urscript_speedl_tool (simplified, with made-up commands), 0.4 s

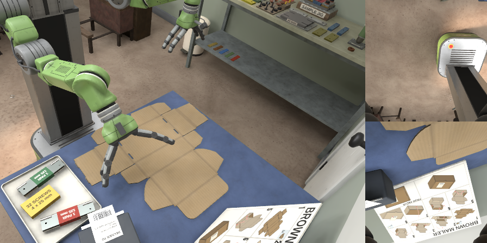R -20 605 413, 58 66 -48, 78 -28 55, 126, tips 18 -101 127, 18 102 129, -18 102 129, -18 -102 129. L 95 565 1018, 0 100 0, -70 0 -71, 126, tips 18 101 128, 18 -102 129, -18 -102 129, -18 102 129. Base. Camera 700, 11 71 70, 99 -16 0

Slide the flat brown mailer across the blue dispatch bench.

right: speedl(in_tool([-0.013, -0.119, -0.054, 0.42, 0.35, -0.35]), a=5)
right: rq_move(0)
right: set_thumb([0.000, 0.000, 0.000])
right: set_index([0.000, 0.000, 0.000])
right: set_middle([0.000, 0.000, 0.000])
right: set_ring([0.000, 0.000, 0.000])
left: speedl(in_tool([0.000, 0.000, 0.000, 0.00, 0.00, 0.00]), a=5)
left: rq_move(0)
left: set_thumb([0.000, 0.000, 0.000])
left: set_index([0.000, 0.000, 0.000])
left: set_middle([0.000, 0.000, 0.000])
left: set_ring([0.000, 0.000, 0.000])
set_base([0.000, 0.000, 0.000])
